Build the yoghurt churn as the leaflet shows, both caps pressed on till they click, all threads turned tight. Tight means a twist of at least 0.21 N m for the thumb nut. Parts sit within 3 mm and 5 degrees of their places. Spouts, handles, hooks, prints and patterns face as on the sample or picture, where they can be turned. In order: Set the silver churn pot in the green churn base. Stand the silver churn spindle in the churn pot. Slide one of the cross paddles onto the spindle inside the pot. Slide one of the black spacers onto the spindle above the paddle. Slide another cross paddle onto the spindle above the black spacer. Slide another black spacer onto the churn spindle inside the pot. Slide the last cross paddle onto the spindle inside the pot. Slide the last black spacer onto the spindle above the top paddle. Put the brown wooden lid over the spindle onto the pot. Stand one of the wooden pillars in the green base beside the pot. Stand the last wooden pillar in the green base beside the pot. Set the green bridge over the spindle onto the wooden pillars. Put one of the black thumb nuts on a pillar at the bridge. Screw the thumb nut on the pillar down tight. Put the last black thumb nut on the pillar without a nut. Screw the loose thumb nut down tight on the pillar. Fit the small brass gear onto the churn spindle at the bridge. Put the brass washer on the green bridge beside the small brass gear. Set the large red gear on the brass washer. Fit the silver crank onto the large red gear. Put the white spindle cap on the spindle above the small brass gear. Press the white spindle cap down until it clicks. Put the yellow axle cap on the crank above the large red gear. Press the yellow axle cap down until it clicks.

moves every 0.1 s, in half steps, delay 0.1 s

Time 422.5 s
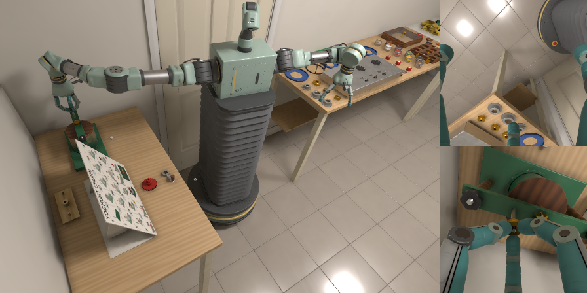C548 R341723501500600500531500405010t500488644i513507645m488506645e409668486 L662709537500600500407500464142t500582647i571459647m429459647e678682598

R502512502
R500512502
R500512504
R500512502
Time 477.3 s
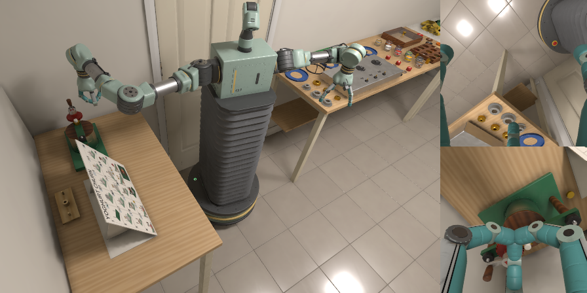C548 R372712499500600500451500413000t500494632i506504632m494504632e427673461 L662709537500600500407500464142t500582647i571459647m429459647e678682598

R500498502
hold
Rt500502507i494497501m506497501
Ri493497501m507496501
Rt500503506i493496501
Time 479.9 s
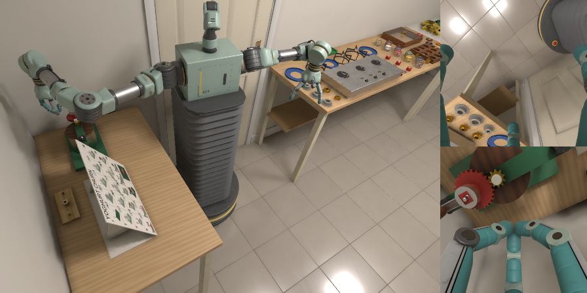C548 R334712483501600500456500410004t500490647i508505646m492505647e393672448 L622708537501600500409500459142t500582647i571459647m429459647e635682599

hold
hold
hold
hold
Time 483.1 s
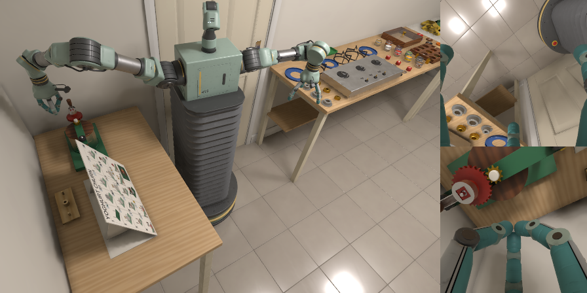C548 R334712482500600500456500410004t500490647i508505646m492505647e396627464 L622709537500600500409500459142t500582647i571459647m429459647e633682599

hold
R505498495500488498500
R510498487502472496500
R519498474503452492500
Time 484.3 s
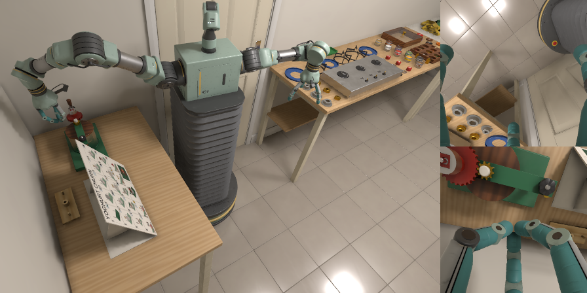C548 R343712469511599508531504405004t500490647i508505646m492505647e400624464 L622709537500600500409500459142t500582647i571459647m429459647e633682599

R516522454496432483500
R509540449496432483500
R503556446494432483500
R501572444492430481500
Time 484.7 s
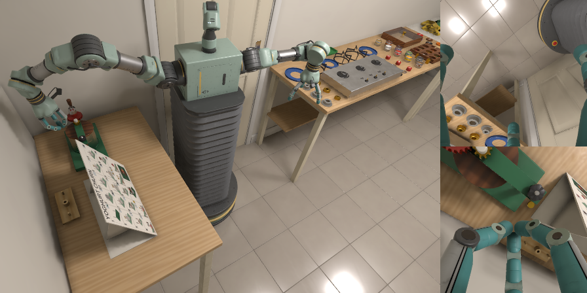C548 R346715461516598512565499424004t500490647i508505646m492505647e399626463 L622709537500600500409500459142t500582647i571459647m429459647e633682599

R503580444492430481500
R511584447490430481500
R518584452490430481500e460558499
R526586457489432478500
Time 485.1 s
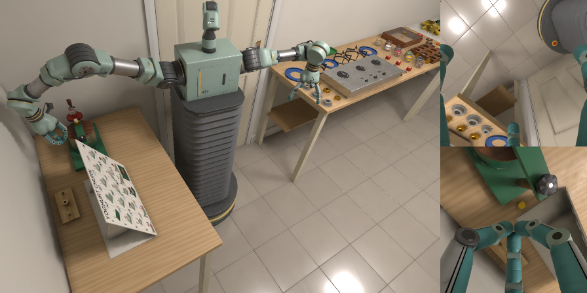C548 R347728452521596516589488456004t500490647i508505646m492505647e392635462 L622709537500600500409500459142t500582647i571459647m429459647e633682599

R529586461489434478500
R530588472490448481500
R531586482494464487500
R539582497497482492500
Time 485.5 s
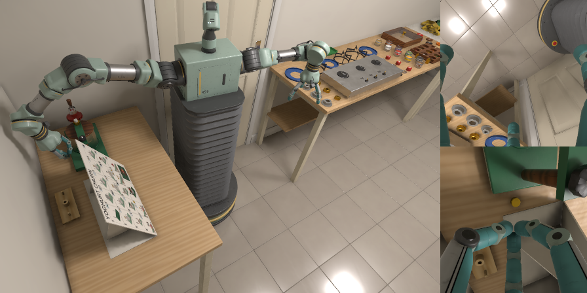C548 R352742445526595519596475492004t500490647i508505646m492505647e386645461 L622709537500600500409500459142t500582647i571459647m429459647e633682599

R549576508501492494500
R556570519e497518496
R551564525
R541556524
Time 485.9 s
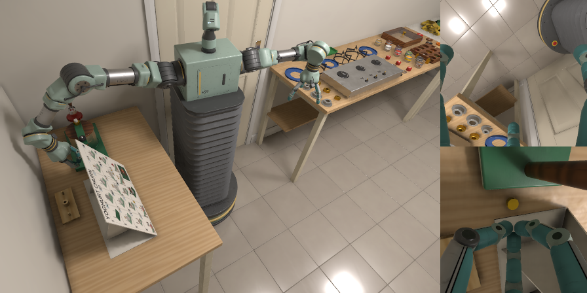C548 R359756445529593522596471500004t500490647i508505646m492505647e385652459 L622709537500600500409500459142t500582647i571459647m429459647e633682599

R530544520
R516528514
hold
R502502502
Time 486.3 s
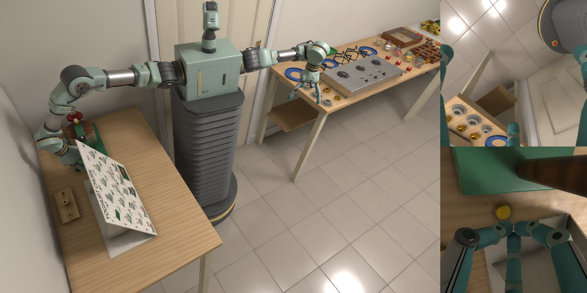C548 R365764448529593522596470500004t500490647i508505646m492505647e384654460 L622709537500600500409500459142t500582647i571459647m429459647e633682599

hold
hold
hold
R507506507500500498500
R511514509500502498500
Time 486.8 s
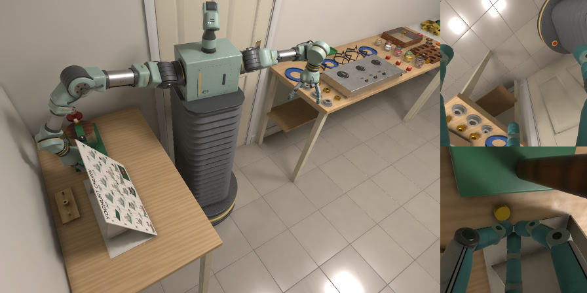C548 R365765448529593521596470500004t500490647i508505646m492505647e384654459 L622709537500600500409500459142t500582647i571459647m429459647e633682599

R515524512
R511526509
R507526507
R501524504
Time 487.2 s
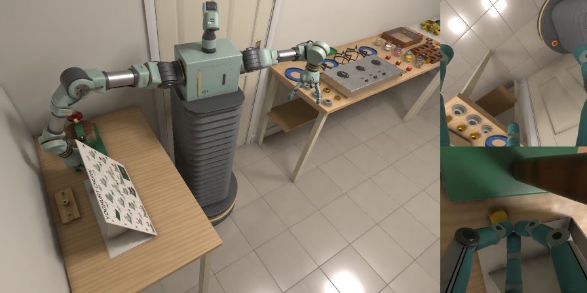C548 R367769450530593521595470499004t500490647i508505646m492505647e383656460 L622709537500600500409500459142t500582647i571459647m429459647e633682599

R500516502
hold
hold
hold
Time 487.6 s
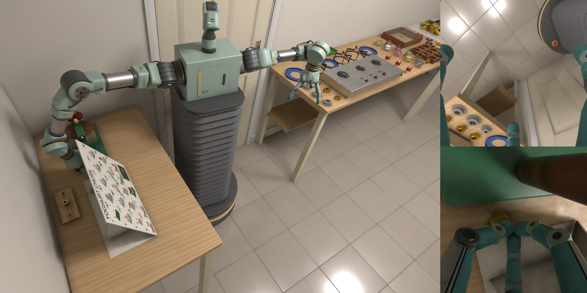C548 R367772450530593521595470499004t500490647i508505646m492505647e382659460 L622709537500600500409500459142t500582647i571459647m429459647e633682599

hold
R502502502
R500506502
R500512502
R500512502
R500510502
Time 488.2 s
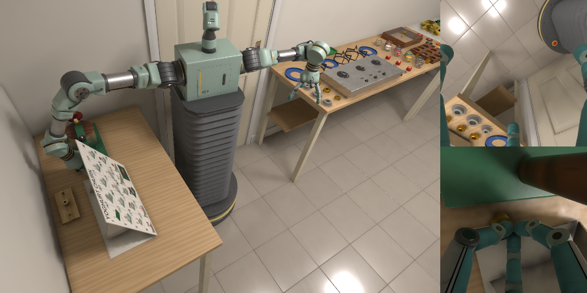C548 R367773450530593521595470499003t500492646i508505646m492505647e382660460 L622709537500600500409500459142t500582647i571459647m429459647e633682599

R500494502t500496502
Rt500493504
Rt500490505
R500498502t500491504
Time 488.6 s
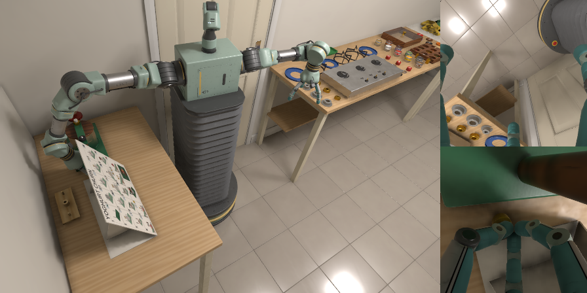C548 R367773450530593521595470499004t500490647i508505646m492505647e382660460 L622709537500600500409500459142t500582647i571459647m429459647e633682599

hold
hold
R499502504t500495501
R498504504t500496500
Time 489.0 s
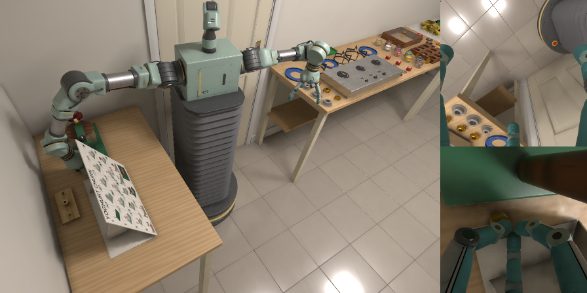C548 R367772450530593521595470499005t500489648i508505646m492505647e382660459 L622709537500600500409500459142t500582647i571459647m429459647e633682599

R494504499498500502500t500498500
R487504494498500504500t500501500
R476502487495500507500t500501500
R468500482493500509500t500502501
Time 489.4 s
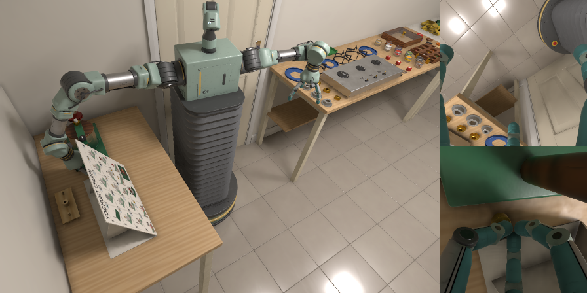C548 R366773449529594520596471499003t500491646i508505646m492505647e382660460 L622709537500600500409500459142t500582647i571459647m429459647e633682599

R462500479493500511500t500500502
R460498479491500511500t500498503
R458498478493500511500t500495503
R458500480491500511500t500492503
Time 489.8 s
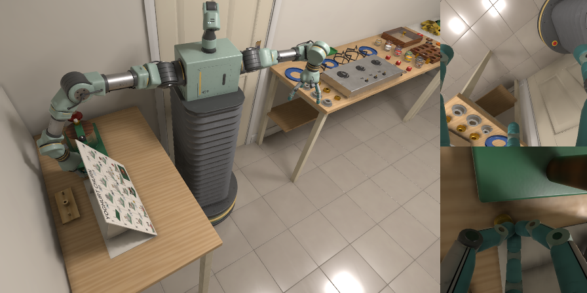C548 R360773445523596517597476501002t500493646i508505646m492506647e382661460 L622709537500600500409500459142t500582647i571459647m429459647e633682599

R458500482493500511500t500489503
R457502486490500513500t500488502
R455502490492500513500t500487502
R454502494490500513500
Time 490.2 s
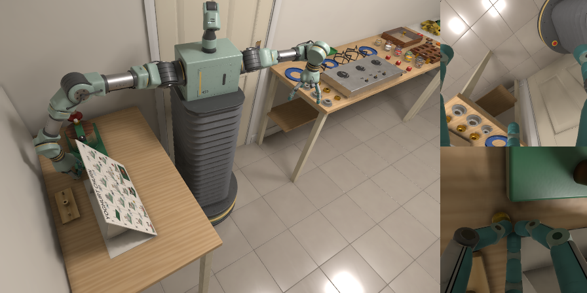C548 R353773442517598512598483502005t500489647i508505646m492505647e381662460 L622709537500600500409500459142t500582647i571459647m429459647e633682599

R456502498493500511500t500493502
R459502503493500509500t500499502
R465502506493500507500t500505502
R471502506495500507500t500509501
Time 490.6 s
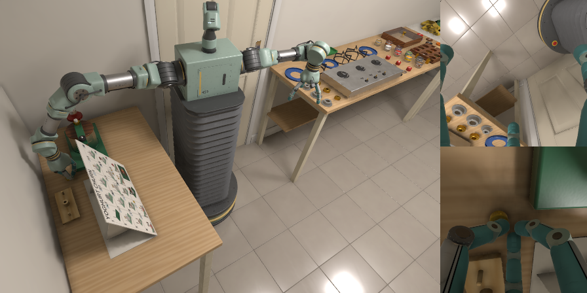C548 R346773441511599508599489502006t500487646i508505646m492505647e380663461 L622709537500600500409500459142t500582647i571459647m429459647e633682599

R481498506t500510500
R491494505
R498482504t500501500
R500472502t500496499
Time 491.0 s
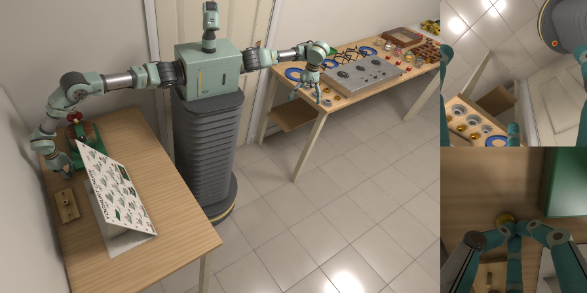C548 R343773442508599506600492502001t500495648i509506647m491506647e379663462 L622709537500600500409500459142t500582647i571459647m429459647e633682599

R500472502t500495499
Ri500499500
hold
hold
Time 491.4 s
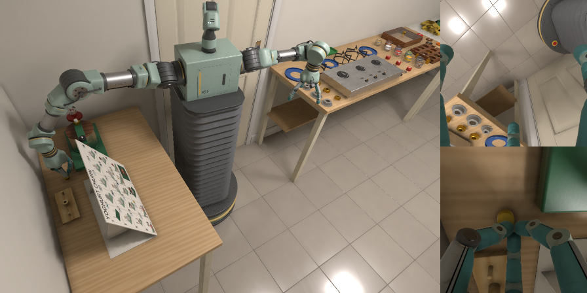C548 R343770442508599506600492502004t500491647i509505647m492505647e380660462 L622709537500600500409500459142t500582647i571459647m429459647e633682599

hold
R498496502496488501500t500492495i513507488m486507488
R496494501494478503500t500487485i517509488m483509488
R496492501494470503500t500485487i516509490m484509490
R496492501494470503500t500488491i508505494m492505494
